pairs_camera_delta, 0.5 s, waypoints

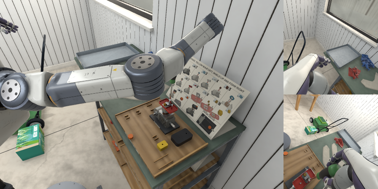R 142 -112 745, 0 78 63, -79 -38 48, 26, tips 15 26 124, 23 65 125, 6 68 125, -10 40 63, -21 40 56. L -705 -350 912, 76 45 46, 19 53 -83, 96, tips 15 12 123, 21 -106 124, 4 -106 125, -13 -107 122, -28 -104 102. Camera 739, 0 -78 -63

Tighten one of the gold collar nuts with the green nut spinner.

R: position x=+2 y=+0 z=+0 rotation rx=+0.3 ry=+48.7 rz=+39.4 grip=-15 thumb thumb_x=+1 thumb_y=+13 thumb_z=-3 index index_x=-1 index_y=-4 index_z=-1 middle middle_x=+0 middle_y=-9 middle_z=-3 ring ring_x=+0 ring_y=+0 ring_z=-4 little little_x=+0 little_y=+1 little_z=-4 | L: position x=+1 y=+0 z=-1 rotation rx=+0.1 ry=+0.0 rz=+0.0
